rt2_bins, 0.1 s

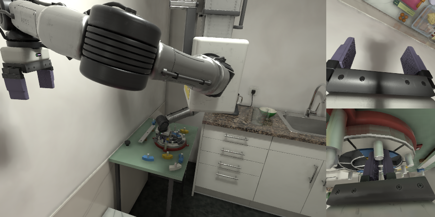R 175 -365 881, -11 -37 -92, 96 -28 0, 13. L 525 358 1427, 0 0 -100, 0 100 0, 94. Base. Camera 183 814 1572, 1 -93 -36, -100 -3 6

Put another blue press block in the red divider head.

0 128 128 128 128 128 128 194 128 128 128 128 128 128 0 128 128 128
